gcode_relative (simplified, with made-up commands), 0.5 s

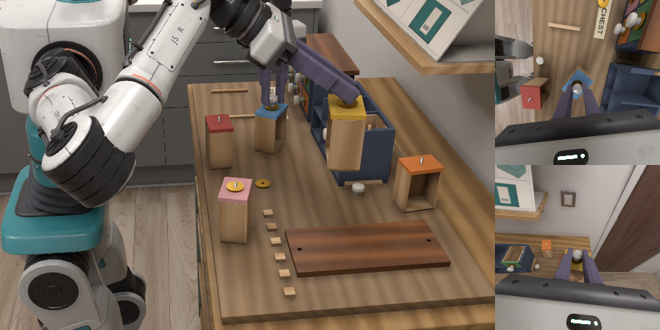R 482 -349 346, 81 -11 -57, -14 -99 -1, 24. L 448 67 143, 0 0 -100, 96 27 0, 24. Base. Camera 209 -1181 724, 13 85 -51, 99 -14 2

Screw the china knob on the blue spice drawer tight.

T1 G91 G1 X0.0 Y0.0 Z0.0 A0.0 B0.0 C0.0 S0.0
T2 G91 G1 X-0.4 Y0.4 Z0.0 A0.3 B-0.2 C-31.9 S0.0
